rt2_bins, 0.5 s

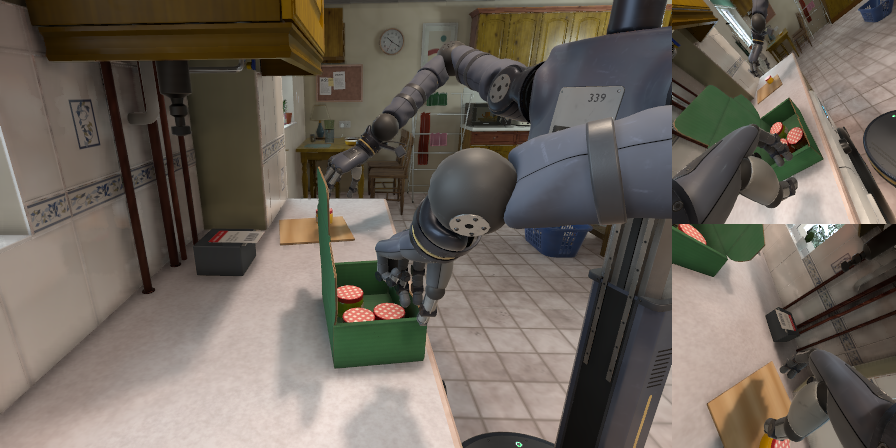R 430 -448 1040, 22 -24 -95, 92 36 12, 67, tips 15 6 124, 24 88 126, 6 88 126, -10 40 66, -21 39 60. L 475 148 1042, 0 -10 -99, 4 99 -10, 24, tips 15 -28 124, 24 -66 126, 6 -66 125, -10 -40 67, -22 -39 59. Base. Camera 680 547 1305, -22 -92 -32, -97 24 -1

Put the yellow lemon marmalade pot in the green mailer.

0 136 46 109 128 128 75 76 128 128 128 128 128 128 128 128 128 128 128 128 128 128 128 128 128 128 128 128 128 192 128 128 128 128 128 128 128 128 128 128 128 128 128 128 128 128 128 128
